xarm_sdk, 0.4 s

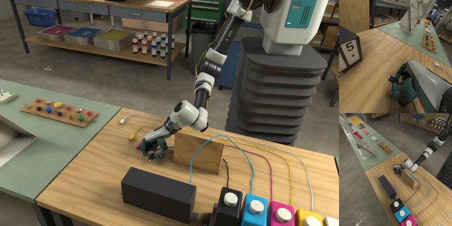R 408 -512 15, 30 -4 -95, -12 -99 0, 2, tips 18 34 106, 19 58 107, 7 43 64, -10 42 57, -22 41 52. Base. Camera 1098 -396 703, -82 -7 -56, -10 99 3
arm.set_servo_cartesian([407.7, -511.9, 14.5, -180.0, -17.4, -7.0])
arm.set_gripper_position(14)
arm.move_thumb(17.9, 34.1, 105.8)
arm.move_index(18.8, 58.0, 106.7)
arm.move_middle(6.5, 43.4, 64.1)
arm.move_ring(-9.9, 41.7, 57.0)
arm.move_little(-21.7, 40.5, 51.8)
base.move(0.0, 0.0, 0.0)

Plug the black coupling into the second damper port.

arm.set_servo_cartesian([406.4, -506.5, 106.3, -177.4, -22.7, -11.2])
arm.set_gripper_position(0)
arm.move_thumb(19.9, 51.2, 95.8)
arm.move_index(21.5, 43.4, 98.7)
arm.move_middle(6.6, 45.4, 62.7)
arm.move_ring(-9.9, 42.4, 55.9)
arm.move_little(-21.4, 40.9, 51.1)
base.move(0.2, -0.1, 0.0)
